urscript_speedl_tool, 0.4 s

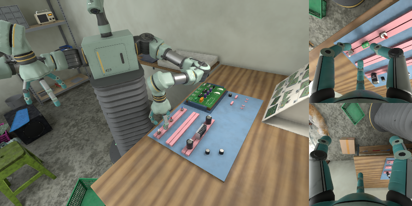R -470 307 531, 0 100 0, 96 0 28, 142, tips 0 -82 147, 71 41 147, -71 41 147. L -22 557 579, 0 100 0, 65 0 76, 53, tips 0 35 147, 30 -17 147, -30 -17 147. Base. Camera 624, -7 59 80, 99 12 0

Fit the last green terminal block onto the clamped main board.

speedl(in_tool([0.000, 0.001, 0.000, 0.00, 0.00, 0.00]), a=5) # right
rq_move(0) # right
set_thumb([0.000, 0.000, 0.000]) # right
set_index([0.000, 0.000, 0.000]) # right
set_middle([0.000, 0.000, 0.000]) # right
speedl(in_tool([0.000, 0.002, 0.007, 0.00, 0.00, 0.00]), a=5) # left
rq_move(160) # left
set_thumb([0.000, 0.000, 0.000]) # left
set_index([0.000, 0.000, 0.000]) # left
set_middle([0.000, 0.000, 0.000]) # left
set_base([0.000, 0.000, 0.000])
